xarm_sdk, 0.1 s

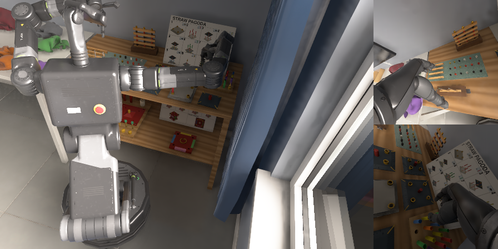R 387 -624 900, 0 1 -100, 91 42 0, 23, tips 15 20 125, 15 74 126, 6 43 74, -10 40 66, -21 39 59. L 501 -62 1050, 0 0 -100, -100 0 0, 96, tips 15 12 123, 21 -106 124, 4 -106 125, -13 -107 122, -28 -104 102. Base. Camera -952 -215 1757, 69 -17 -70, -17 -98 8
right.set_servo_cartesian([387.4, -624.1, 900.3, 179.7, -0.7, 115.0])
right.set_gripper_position(205)
right.move_thumb(15.1, 20.3, 124.7)
right.move_index(14.8, 73.6, 125.8)
right.move_middle(6.5, 43.4, 73.8)
right.move_ring(-9.9, 39.7, 65.8)
right.move_little(-21.4, 39.0, 59.1)
left.set_servo_cartesian([500.5, -61.7, 1049.6, 179.9, 0.1, -90.0])
left.set_gripper_position(850)
left.move_thumb(15.1, 12.0, 123.1)
left.move_index(21.1, -105.7, 124.2)
left.move_middle(4.0, -106.2, 125.3)
left.move_ring(-12.5, -106.9, 121.6)
left.move_little(-28.1, -104.4, 102.2)
base.move(0.0, 0.0, 0.0)

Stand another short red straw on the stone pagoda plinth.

right.set_servo_cartesian([406.2, -656.7, 881.4, 179.9, -0.1, 111.5])
right.set_gripper_position(201)
right.move_thumb(15.3, 20.0, 124.7)
right.move_index(14.8, 73.4, 125.8)
right.move_middle(6.4, 43.6, 73.9)
right.move_ring(-9.9, 39.8, 65.2)
right.move_little(-21.2, 38.9, 58.7)
left.set_servo_cartesian([500.4, -61.5, 1049.7, 179.9, 0.1, -90.0])
base.move(-0.1, 0.0, 0.0)
